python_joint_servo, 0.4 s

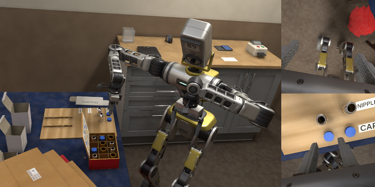R joints 106 88 -112 136 -102 85 -89, 305 -339 85, 9 -9 -99, -68 -73 0, 38. L joints 111 42 -85 110 -68 102 -109, 376 148 263, 0 0 -100, 0 -100 0, 110. Torso joints 363. Base. Camera 1339 521 995, -72 -47 -50, -59 80 11
right.servo_j([1.844, 1.544, -1.954, 2.371, -1.772, 1.490, -1.550])
right.gripper.move(0.038)
left.servo_j([1.937, 0.732, -1.476, 1.921, -1.191, 1.787, -1.896])
left.gripper.move(0.110)
torso.move(0.363)
base.move(0.000, 0.000, 0.000)

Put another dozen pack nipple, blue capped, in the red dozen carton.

right.servo_j([1.702, 1.504, -2.039, 2.331, -1.931, 1.329, -1.504])
